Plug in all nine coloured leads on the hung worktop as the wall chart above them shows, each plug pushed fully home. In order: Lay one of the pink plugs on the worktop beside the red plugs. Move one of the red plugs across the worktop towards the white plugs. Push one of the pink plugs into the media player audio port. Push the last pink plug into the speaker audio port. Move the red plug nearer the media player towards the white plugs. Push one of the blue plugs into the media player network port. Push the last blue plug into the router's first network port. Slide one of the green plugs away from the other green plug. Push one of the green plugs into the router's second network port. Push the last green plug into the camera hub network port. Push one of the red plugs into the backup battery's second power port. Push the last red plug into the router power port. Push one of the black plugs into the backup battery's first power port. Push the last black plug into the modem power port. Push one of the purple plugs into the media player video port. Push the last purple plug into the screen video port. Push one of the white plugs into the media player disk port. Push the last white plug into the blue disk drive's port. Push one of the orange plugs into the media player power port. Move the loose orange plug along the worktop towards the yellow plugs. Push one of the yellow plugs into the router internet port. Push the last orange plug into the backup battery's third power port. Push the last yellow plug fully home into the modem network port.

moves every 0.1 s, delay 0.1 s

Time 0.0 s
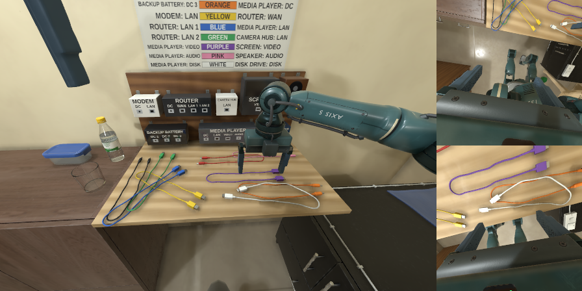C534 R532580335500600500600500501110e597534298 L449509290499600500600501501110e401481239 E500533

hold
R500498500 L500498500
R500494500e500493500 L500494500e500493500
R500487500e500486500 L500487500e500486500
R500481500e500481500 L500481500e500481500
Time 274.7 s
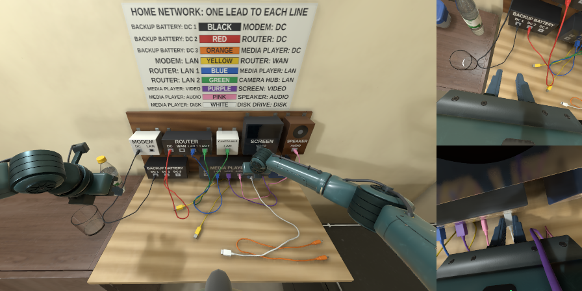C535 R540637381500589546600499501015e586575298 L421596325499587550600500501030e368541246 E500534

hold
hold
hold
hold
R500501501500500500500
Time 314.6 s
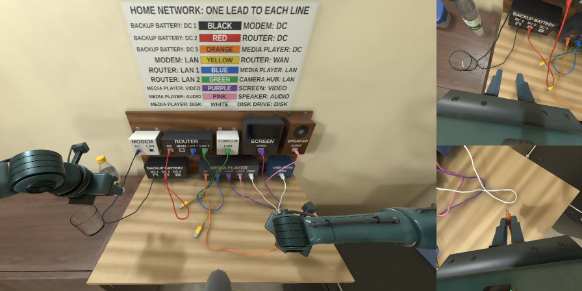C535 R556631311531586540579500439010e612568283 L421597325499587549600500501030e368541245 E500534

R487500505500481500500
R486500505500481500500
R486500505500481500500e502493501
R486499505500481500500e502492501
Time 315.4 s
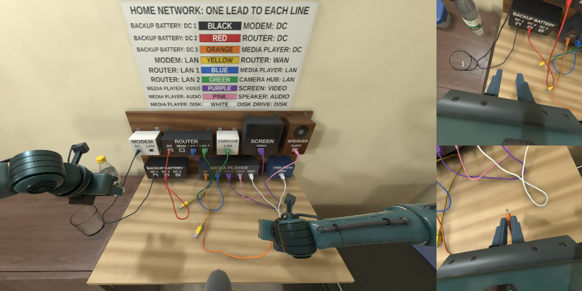C535 R544631315505586550600500490010e613563283 L421597325499587549600500501030e368541245 E500534

R486500504501481500500
R487500504500481500500
R487501504500481500500e502491501
R486502503500481500500e500491503
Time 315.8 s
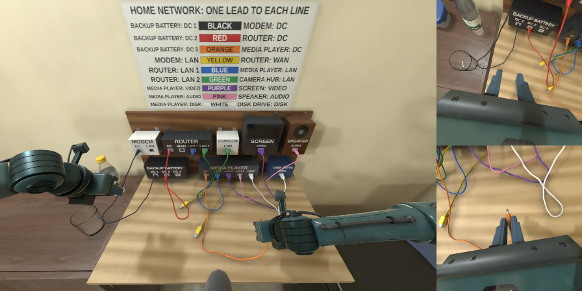C535 R538631316491586550598500518010e615561283 L421597325499587549600500501030e368541245 E500534

R486502503500481500500
R486502503500481500500
R487503502500481500500
R487504503500481501500
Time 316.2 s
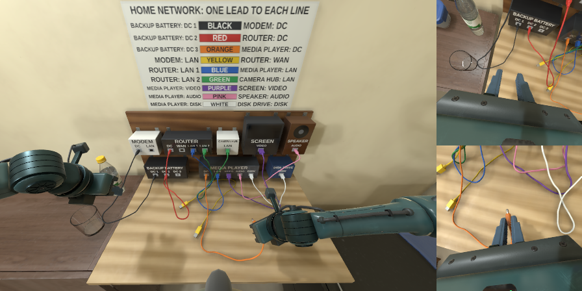C535 R532632318477586546589500545010e614558284 L421597325499587549600500501030e368541245 E500534

R487505503500481501500
R488507502500481500500
R488508502500481500500e492490510
R488509501500481500500
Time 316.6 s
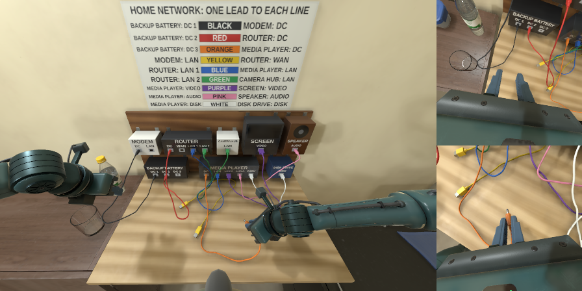C535 R527634319465586538573500568010e613556286 L421597325499587549600500501030e368541245 E500534

R488510502500481500500
R488512501500481500500
R489513501500481500500
R489515501500483500500
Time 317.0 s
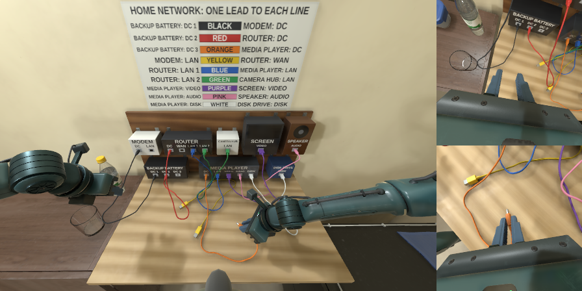C535 R522639319456586526551500586010e608552291 L421597325499587549600500501030e368541245 E500534

R490517502500486500500e483503512
R492516502500492500500
R495512501
R498506500
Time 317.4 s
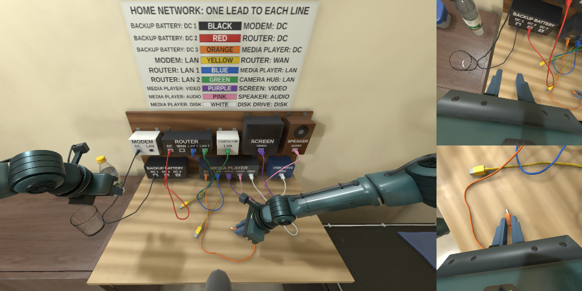C535 R518645320451586517534500594010e602552296 L421597325499587549600500501030e368541245 E500534

hold
hold
R500500501
R500500501500500500512 L500500500500500500509
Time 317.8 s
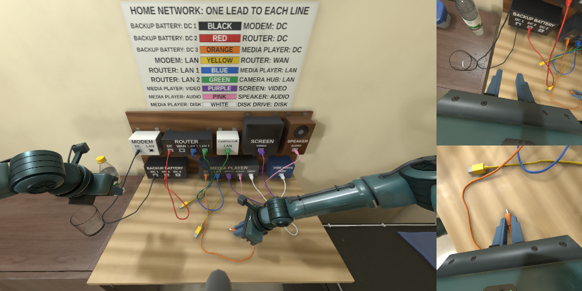C535 R517647320451586517533500594010e601554296 L421597325499587549600500501030e368541245 E500534

hold
hold
hold
L501500500
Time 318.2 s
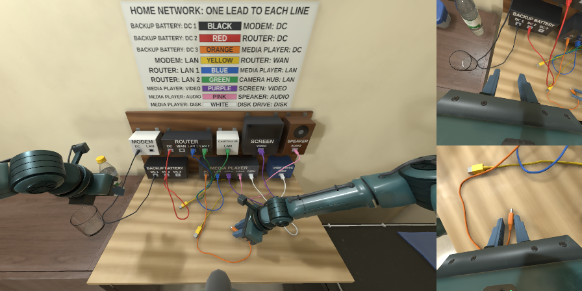C535 R517647320451586517533500594022e601554296 L421597325499587549600500501039e368541245 E500534

R500494500 L504500500500497500500
R502487500 L509501501500493500500
R508476501500504499500 L517501502500488500500
R515468501500508499500 L524501502500484501500
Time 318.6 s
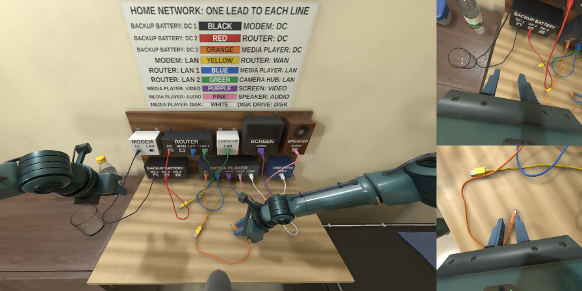C535 R518644320451586517534500594022e602552296 L424597325496587549600500508039e369540249 E500534

R524466502500513500500 L527501502500482501500
R533468503500517500508 L528502503500481500500
R537473504500518500500e531489470 L528502503500480500500
R537477504500519500500e527488470 L528502502500480500500
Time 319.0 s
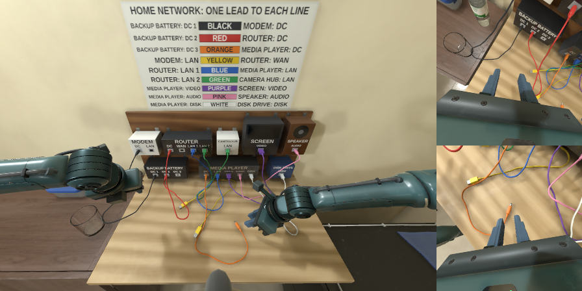C535 R529630321457586527552500585027e613546287 L435598326483587546594500534039e376536268 E500534

R537479503499519500500e524492469 L528501502500480500500e535492543
R538479503499519500500e523494467 L528502501500480500500e539493540
R537479503500519500500e521495467 L528501502501481501500
R537480503500519500500e517497468 L527502502500481501500
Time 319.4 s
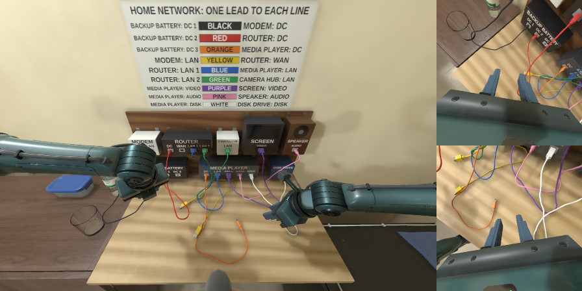C535 R545620323466586538574500567030e624542274 L447599327470587539580501560039e391532286 E500534

R537479504500519500500e516496468 L525504504500481500500
R538479503499519500500 L524506506500481500500
R539479503500519499500 L523507508500481500500
R538480502500519499500 L521509509500481500500
